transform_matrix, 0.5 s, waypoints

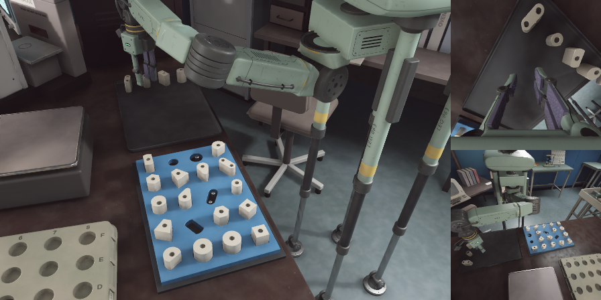R 668 -267 88, -1 0 -100, -81 -59 1, 33. Base. Camera 753 801 659, -23 -73 -64, -95 31 0
matrix: 0.585 -0.811 -0.009 0.668 -0.811 -0.585 -0.002 -0.267 -0.004 0.008 -1.000 0.088; gripper: 0.033
base: 0.000 0.000 0.000

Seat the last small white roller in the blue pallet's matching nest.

matrix: 0.534 -0.845 0.000 0.659 -0.845 -0.534 -0.003 -0.355 0.002 0.002 -1.000 0.078
